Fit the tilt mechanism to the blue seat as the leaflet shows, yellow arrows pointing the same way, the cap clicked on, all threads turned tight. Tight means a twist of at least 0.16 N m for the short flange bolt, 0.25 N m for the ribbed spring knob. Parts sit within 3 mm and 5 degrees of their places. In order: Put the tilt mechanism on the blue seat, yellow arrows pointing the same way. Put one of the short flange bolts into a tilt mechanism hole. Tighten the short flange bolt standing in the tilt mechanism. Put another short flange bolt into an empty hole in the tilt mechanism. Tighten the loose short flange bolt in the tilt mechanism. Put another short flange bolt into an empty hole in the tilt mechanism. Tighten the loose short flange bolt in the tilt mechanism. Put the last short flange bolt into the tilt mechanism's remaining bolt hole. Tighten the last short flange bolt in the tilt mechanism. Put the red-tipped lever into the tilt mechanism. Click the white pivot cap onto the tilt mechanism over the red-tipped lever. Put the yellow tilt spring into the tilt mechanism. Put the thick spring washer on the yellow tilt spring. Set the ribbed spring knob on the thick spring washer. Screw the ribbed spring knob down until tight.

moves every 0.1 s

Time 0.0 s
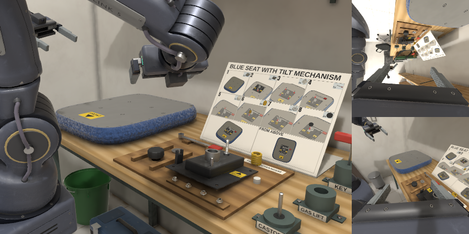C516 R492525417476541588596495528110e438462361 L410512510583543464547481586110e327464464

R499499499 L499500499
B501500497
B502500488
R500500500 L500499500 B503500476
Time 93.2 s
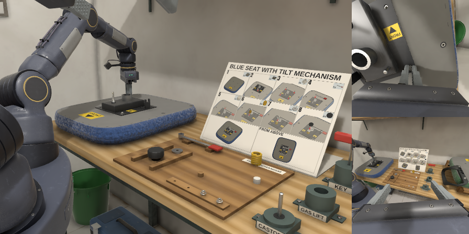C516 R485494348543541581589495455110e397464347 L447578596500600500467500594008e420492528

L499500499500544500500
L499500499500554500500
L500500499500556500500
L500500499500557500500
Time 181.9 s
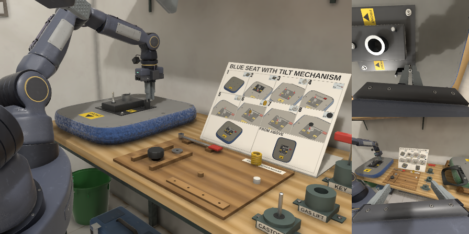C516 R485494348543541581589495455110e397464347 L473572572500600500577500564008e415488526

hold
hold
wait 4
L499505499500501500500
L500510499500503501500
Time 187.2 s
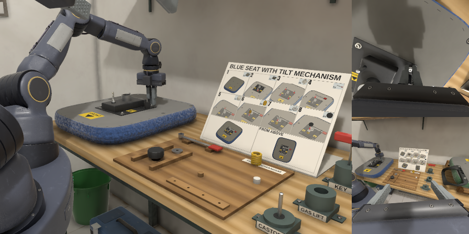C516 R485494348543541581589495455110e397464347 L474578572500600500589500454008e413493531

L500499499500550501500e495508507
L500499499500550500500
L500499498500547500510
L499499499500532500506
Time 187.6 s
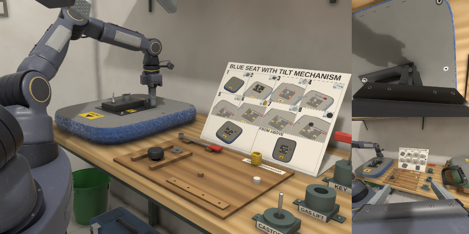C516 R485494348543541581589495455110e397464347 L475578572500600500538500408010e411496533

L499499499500514500500
L499499500500485500500
L499499500500461500500
L499499501500450500500e504495496
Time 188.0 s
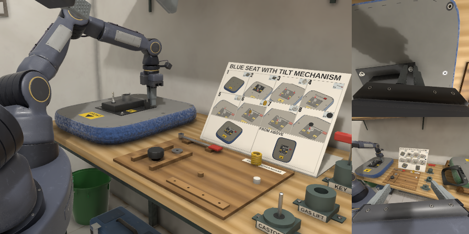C516 R485494348543541581589495455110e397464347 L474578572500600500564500423014e411495532

L498499500501448500500
L498500500501448500500
L498499500500448500500
L498499500500448500500e503497496
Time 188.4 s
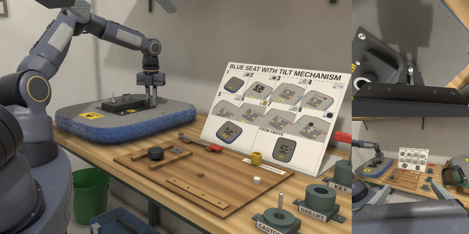C516 R485494348543541581589495455110e397464347 L474578572500600500600500491014e414493530

L497499499500447500486
L497499499500449500500
L498498499500451500500
L499499499500470500500
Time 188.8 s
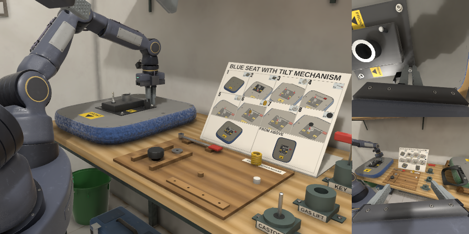C516 R485494348543541581589495455110e397464347 L473578572499600500581501558008e416491528

L499499499500493500500
L500499499500520500500
L500499500500541500500
L500499500500551500500e492506507
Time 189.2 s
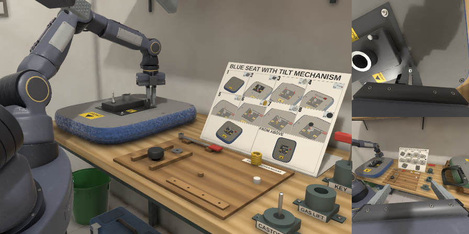C516 R486494348543541581589495455110e397464347 L474578572500600500597500525008e415491528

L500499500500551500500
L500499499500551500500
L500499499500551500500
L500499498500551500500
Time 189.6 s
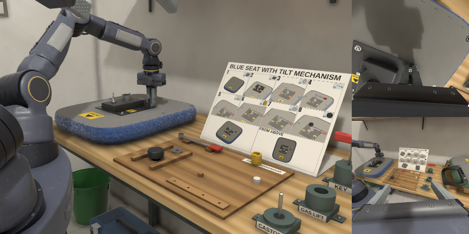C516 R486494348543541581589495455110e397464347 L474578572500600500587500450007e413494531

L500499498500551500500e494508507
L500499498500552501500
L499499498500548501510
L499499498500530500507
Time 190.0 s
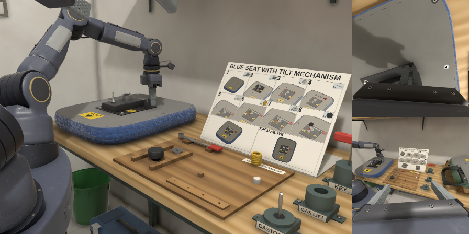C516 R485494348543541581589495455110e397464347 L475578572500600500533500406007e411496533

L498499499500511500500
hold
L500499499500500500500
hold
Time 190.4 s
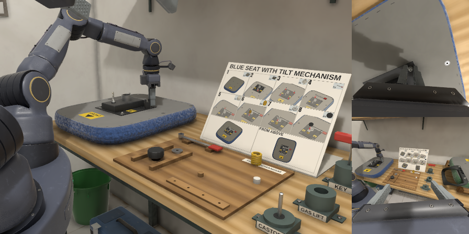C516 R485494348543541581589495455110e397464347 L475578572500600500529500404014e410496533

hold
hold
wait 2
L499499500500479500500
L498499501500457500500
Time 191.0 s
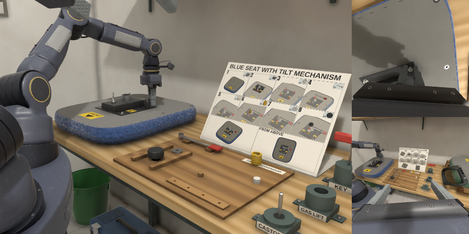C516 R485494348543541581589495455110e397464347 L475578572500600500540500408014e411496533

L498499501500448500500e504496496
L498499501500449500500
L498499501500448500500
L498499500500448500500
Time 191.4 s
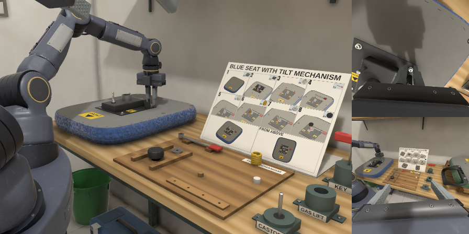C516 R485494348543541581589495455110e397464347 L474578572500600500592500462014e413494531

L497499499501447500500e503494495
L497499499501448500486
L497499499500448500500
L498499499500451500500
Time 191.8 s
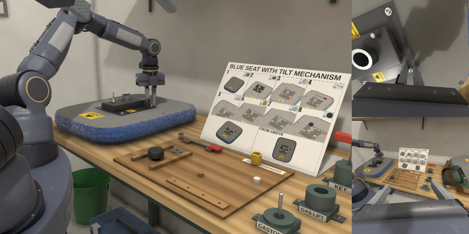C516 R485494348543541581589495455110e397464347 L473578572500600500589500546009e415491528

L499499499500470500500
L498499499500492500500
L499499500500519500500
L500499500500540500500
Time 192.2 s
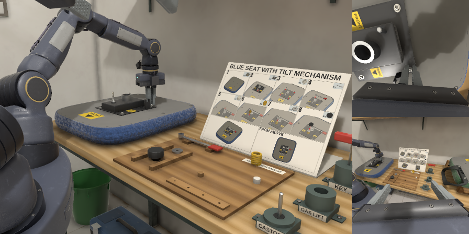C516 R486494348543541581589495455110e397464347 L473578572500600500590500544008e416491528

L500499500500549500500e493506507
L501499500500550500500
L501499499500550500500
L500499499500550500500
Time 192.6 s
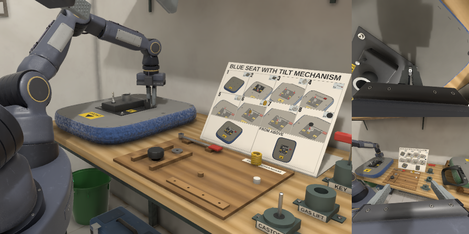C516 R485494348543541581589495455110e397464347 L474578572500600500596500472008e413493530

L500499498500550500500e494507507
L500499498500550500500
L500499498500550500500
L499499498500548501510
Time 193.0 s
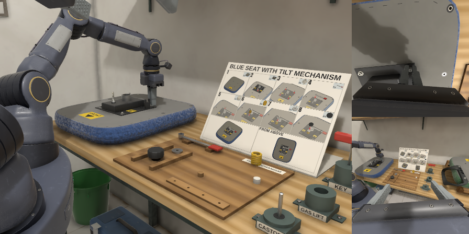C516 R485494348543541581589495455110e397464347 L475578572500600500559500419008e411496533

L499499498500533501506
hold
L498499500500486500500
L497499501500461500500e502497498
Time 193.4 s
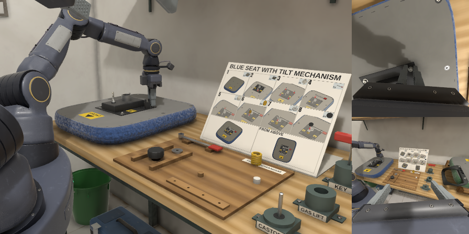C516 R485494348543541581589495455110e397464347 L474578572500600500549500413014e411496533

L499498500500450500500
L499499500500448500500
L498499500500449500500
L497499500500449500500
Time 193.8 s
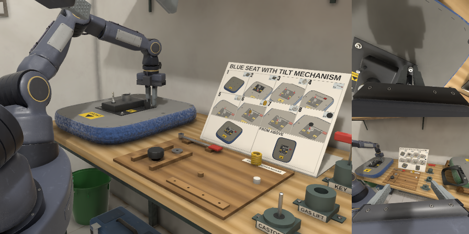C516 R485494348543541581589495455110e397464347 L474578572499600500593500462014e413494531

L498499500501448500500e503495495
L498499500501449500486
L497499499500449500500
L497499498500452500500
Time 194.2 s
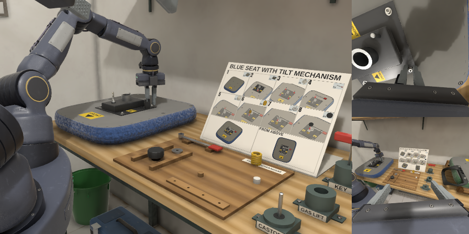C516 R485494348543541581589495455110e397464347 L473578572499600500589501546014e415491528

L498499499500471500500
L498499499500493500500
L499499499500519500500
L500499500500539500500e494506506
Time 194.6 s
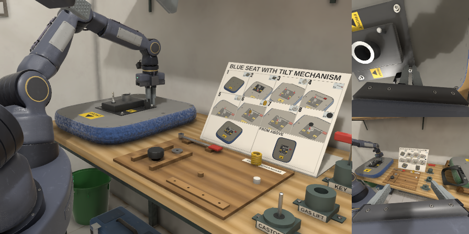C516 R486494348543541581589495455110e397464347 L473578572500600500590500544008e416490528

L501499500500548500500
L501499499500550500500
L501499499500551500500
L500499499500550500500
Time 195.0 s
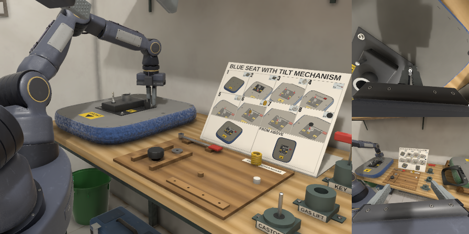C516 R486494348543541581589495455110e397464347 L474578572500600500596500471008e413493530

L500499498500550500500e494507507
L500499498500550501500
L499499498500549501500
L499499498500546500510
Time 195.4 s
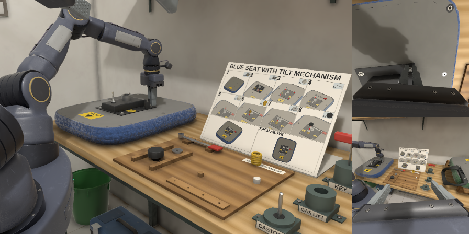C516 R485494348543541581589495455110e397464347 L475578572500600500551500414008e411496532

L499499498500532500506
L498499499500513501500
L499499500500486501500
L499499500500461500500e503498498
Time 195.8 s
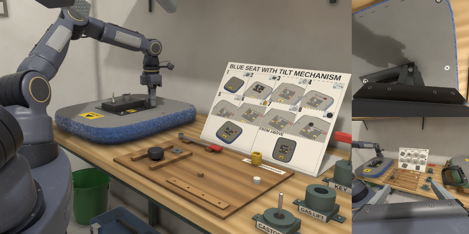C516 R485494348543541581589495455110e397464347 L475578572499600500549500413014e411496533

L499499500500450500500
L498499501500448500500
L498499501500449500500
L497499500500449500500
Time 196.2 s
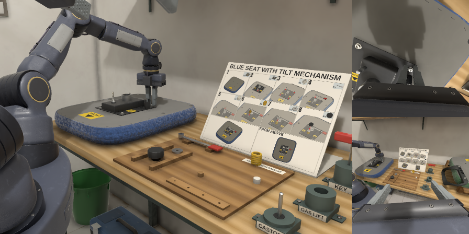C516 R485494348543541581589495455110e397464347 L474578572499600499596500471014e413494531

L497499499501448500500e502494496
L498498499501448500486
L497499499500448500500
L498499499500451500500
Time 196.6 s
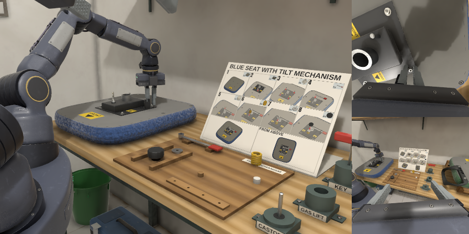C516 R485494348543541581589495455110e397464347 L473578572500600500589500546008e415491529

L499499499500469500500
L498499499500493500500
L499499500500520500500
L500499500500541500500
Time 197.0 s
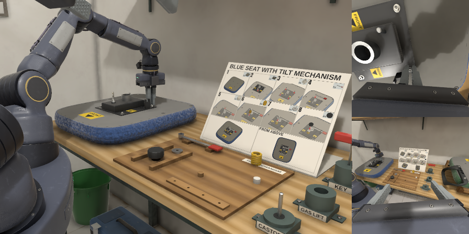C516 R486494348543541581589495455110e397464347 L473578572499600500590501543007e416491528

L501499500500551500500e493507507
L501499499500551500500
L500499499500551500500
L500499499500552500500
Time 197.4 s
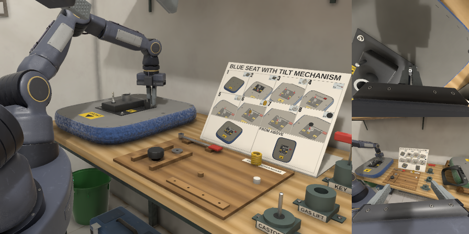C516 R486494348543541581589495455110e397464347 L474578572500600500594500467007e413493530

L500499498500552500500
L500499498500551500500e493508507
L500499498499552500500
L499499498499549500510
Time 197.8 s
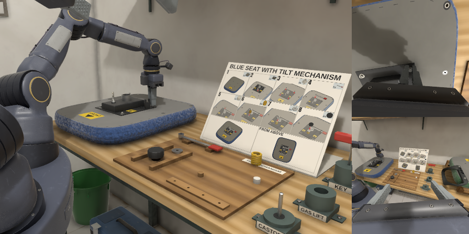C516 R485494348543541581589495455110e397464347 L475578572500600500546500411007e411496533

L499499498500531500507
hold
hold
hold
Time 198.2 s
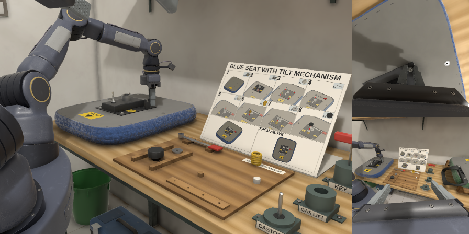C516 R485494348543541581589495455110e397464347 L475578572500600500529500404014e410497534

hold
hold
hold
L499499500500479500500
L498499501500457500500
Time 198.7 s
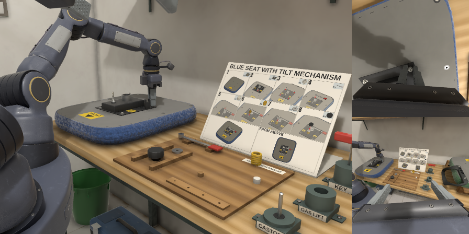C516 R485494348543541581589495455110e397464347 L475578572500600500540500409014e411496533

L498499501500449500500e504495496
L498499501500449500500
L498499500500448500500
L497499500501447500500
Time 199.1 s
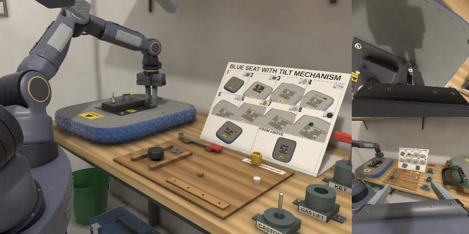C516 R485494348543541581589495455110e397464347 L474578572500600500596500472014e413494531

L497499500501448500500e504495495
L497499500500449500486
L498499499500448500500
L498499499500452500500
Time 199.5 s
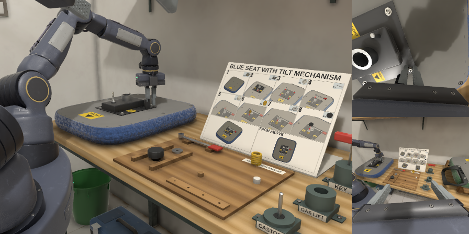C516 R485494348543541581589495455110e397464347 L473578572500600500589500546009e415491528

L498499499500470500500
L499499499500493500500
L499499499500519500500
L500499500500539500500e494505507
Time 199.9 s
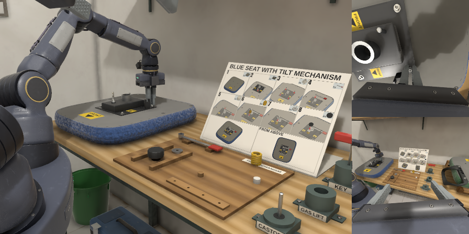C516 R485494348543541581589495455110e397464347 L473578572500600500586500551008e416491528

L501499500500549500500
L501499499500551500500
L501499499500551500500
L500499499499549500500
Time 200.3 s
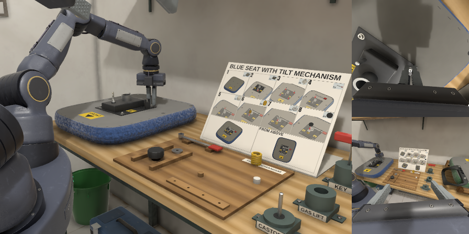C516 R485494348543541581589495455110e397464347 L474578572500600500596500472008e413493530

L500499498500550500500e494508507
L500499498500550500500
L499499498500550500500
L499499498500546501510
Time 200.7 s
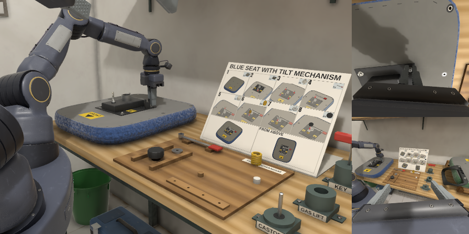C516 R485494348543541581589495455110e397464347 L475578572500600500558500419008e411496533

L499499498500533501506
hold
L498499500500485500500
L497499501500461500500e502497498
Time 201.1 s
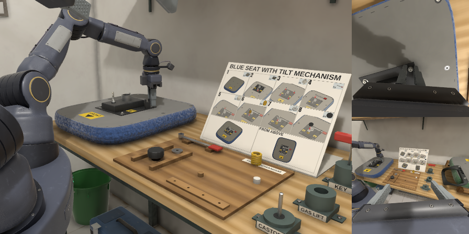C516 R485494348543541581589495455110e397464347 L475578572500600500541500409017e411496533

L498499501500450500500
L498499500500448500500
L499499500500449500500
L498499500500449500500e504495495
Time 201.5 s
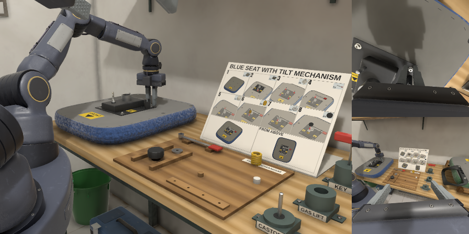C516 R485494348543541581589495455110e397464347 L474578572500600500592500462014e413494531

L497499500501447500500
L497499499501448500486
L498499498500449500500
L498499499500452500500e503496496
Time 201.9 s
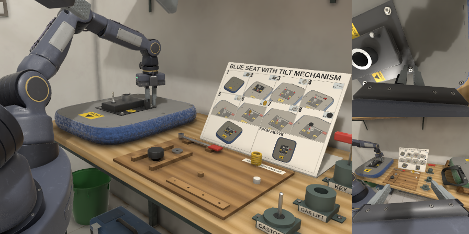C516 R485494348543541581589495455110e397464347 L473578572499600500589501546014e415491528

L498499500500470500500
L499499499500493499500
L499499500500519500500
L500499500500539500500
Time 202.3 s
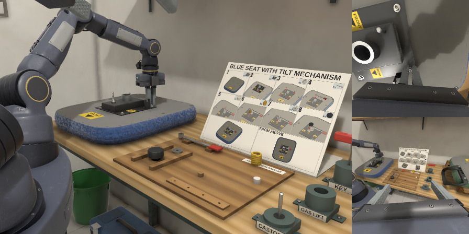C516 R485494348543541581589495455110e397464347 L473578572500600500586500551008e415491528

L500499500500549500500
L501499499500551500500
L500499499500550500500e494508507
L500499499500550500500
